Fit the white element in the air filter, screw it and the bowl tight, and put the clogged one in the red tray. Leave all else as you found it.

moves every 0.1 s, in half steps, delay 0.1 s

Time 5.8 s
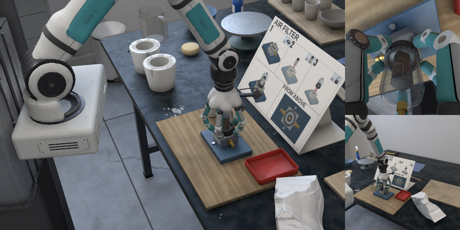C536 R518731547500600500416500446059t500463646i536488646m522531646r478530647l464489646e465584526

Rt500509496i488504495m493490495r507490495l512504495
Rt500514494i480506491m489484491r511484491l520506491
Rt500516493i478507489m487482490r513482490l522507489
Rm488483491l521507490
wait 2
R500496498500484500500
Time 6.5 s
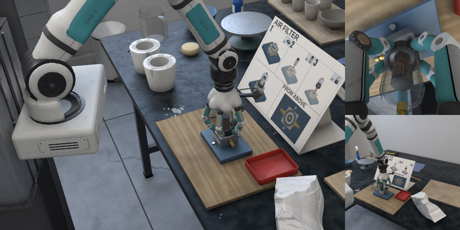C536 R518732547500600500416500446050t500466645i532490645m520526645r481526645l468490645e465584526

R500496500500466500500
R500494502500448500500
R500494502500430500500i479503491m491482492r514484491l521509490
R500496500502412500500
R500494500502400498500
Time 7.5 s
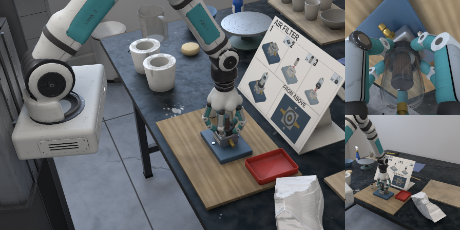C536 R518732547500600500542500409051t500466645i532490645m520527645r481527645l468490645e465584526

R498496502500392500500
R498496500502392500500
R498496500502394500500
R498496500500394500500
R498496500500394500500
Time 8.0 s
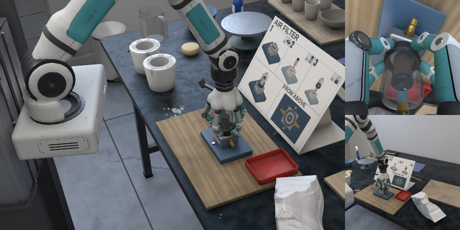C536 R518731547500600500599500485051t500466645i532490645m519527645r481527645l468490645e465584526

R498496500500394500500
R498496500500394500500
R498496500500394500500
R498496500500394502500
R498496498500394502500
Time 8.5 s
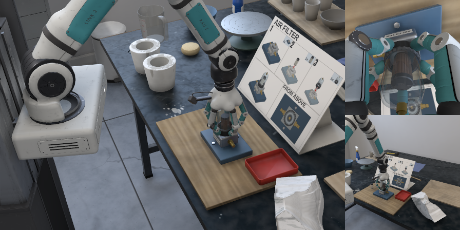C536 R518731547500600500566500575050t500466645i532490645m519527645r481527645l468490646e465584526

R498496498500394500500
R498496498500394500500
R498496498500394500500m488484491r512483491l521506490
R498496498500394500500
R500496498500394500500
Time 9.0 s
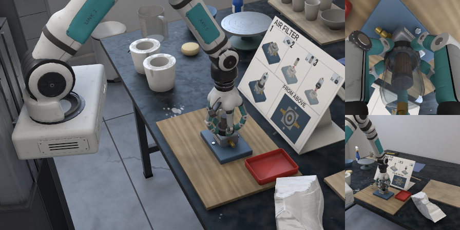C536 R518731547500600500473500596050t500466645i532489645m519527645r481527645l468490645e465584526

R500496498500394500500
R500496498500394500500
R500496498500394500500t500512495i482504492m490486493r510486493l518505492
R500496500500394500500t500505498i492502497m496494497r505494497l508502497
R500496500500396498500t500499500i500500501m500500501r500500501l500500501
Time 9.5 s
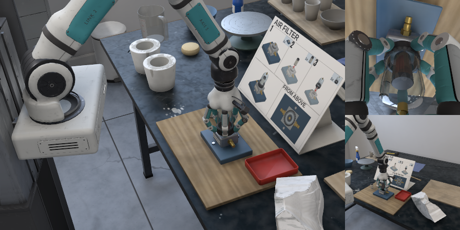C536 R518731547499600500405499530051t500466645i532490645m519527645r481527645l468490645e465584526

R500496498502422498500i500499500m500501500r499500500l499500500
R500496498502462500500t500499500i500499500r499500500
R500498498500490500500t500499500i500499499m500500499r500500499l499500499
R500498498500504500500t500498500i501499499m501500499r499501499l498499499
R498498498500536500500t500497500i503498500m502501500r498502500l496499500
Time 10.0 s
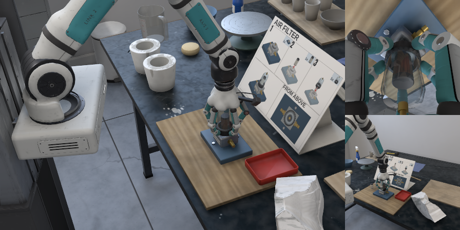C536 R518731547500600500401500485056t500464645i534489646m520530646r479529646l466489646e465584526

R498498498500576500500t500498500i503499500m502501500r498502500l497499500
R498498498500600500500i502499500
R498498498500604500500t500499500i502500500m502502500r499502500l498499500
R498498498500604500500t500498501i502500501m502502501r499502501l498499501
R498498498500604500500t500497501m501502501r499502501l498499501
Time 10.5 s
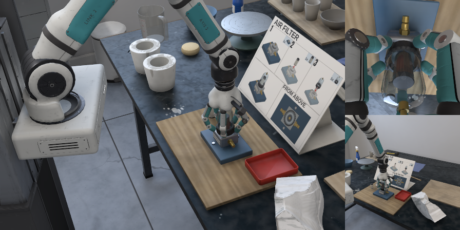C536 R518731547500600500418500558061t500461646i537488646m523531646r477531646l463488646e464584526

R498498498500604500500i502499501m501502501
R498498498500604500500r499501500l499500500
R498498498500604500500l499500500
R498498498500604500500
R500498498500604500500
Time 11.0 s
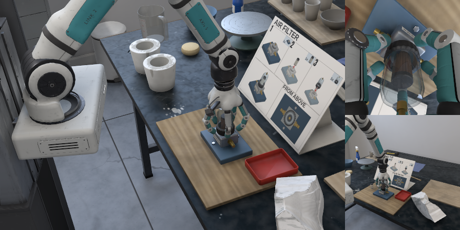C536 R518731547500600500503500600066t500459646i539487647m524533647r476533647l461487646e464584526

R500498498500604500500
R498498498500604500500
R498498498500604500500
R498498498502604500500
R497498496502604500500i499500500m499499500
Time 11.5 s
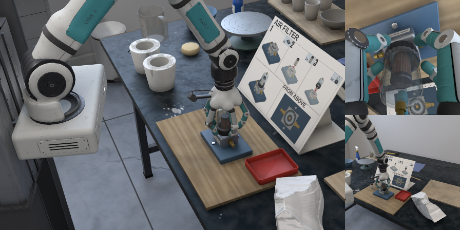C536 R518731547500600500585500553066t500459646i539487647m524533647r476533646l461487646e464584526

R497498496500604500500t500504500i496502500m497496500r503497500l504501500
R500498498500604500500t500507500i493503500r505494500l507502500
R500498498500578500500t500505500i495502500m497496500r506492500l509503500
R498498498500540500500t500505500i495501500m497496500r503496500l504501500
R498498498500514500500t500501500i495501500m497496500r500499500l499500500
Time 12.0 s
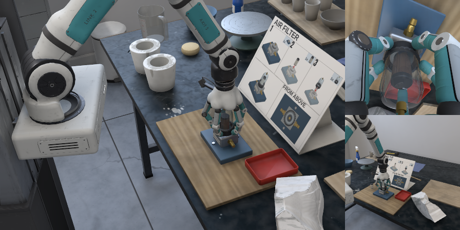C536 R518731547500600500596500473055t500464647i534489647m521529647r480529647l466489647e465584526

Rt500504499i494502498m497495498r503494498l506501498
Rt500510496i486505494m492489494r509486494l516505494
Rt500517493i478507490m487482490r514479489l525507489
Rt500517493i478507489m486482490r515478488l525508489
R498498498502470500500
R498496498502426500500i478507489l524508489
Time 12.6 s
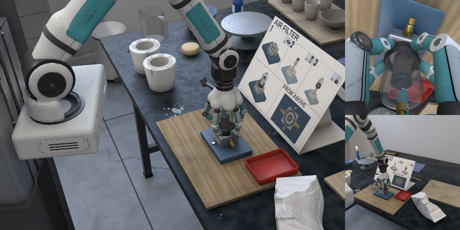C536 R518731547500600500595500470050t500467646i531490646m519526646r481528646l468490646e465584526

R498496498500400500500m487482490
R498496498500394500500
R498496498500394500500
R500496498502394500500
R500496498502394500500
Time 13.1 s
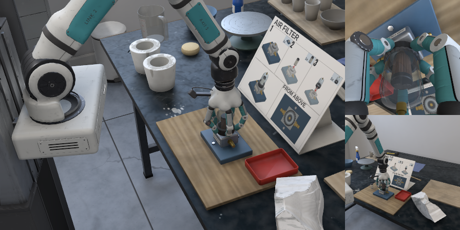C536 R518731547500600500585500552050t500467646i531490646m519526646r481527646l468489646e464584526

R500496498500394500500
R500496498500394500500
R500496498500394500500
R500496498502394500500r513478488l523509489
R500496500502394500500
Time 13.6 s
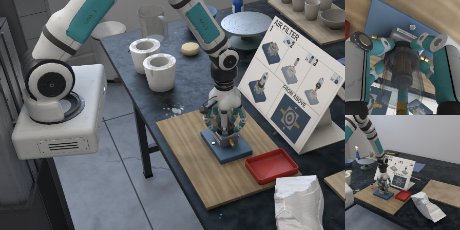C536 R518731547500600500503500600050t500467646i531490646m519526646r481527646l468490646e464584526

R500496500500394500500
R500496500500394500500
R500496500500394500500
R500496500500394500500t500515494i480506491m487485492r511480490l521508491
R500496500502394500500t500507498i491503497m494493497r505491497l510504497
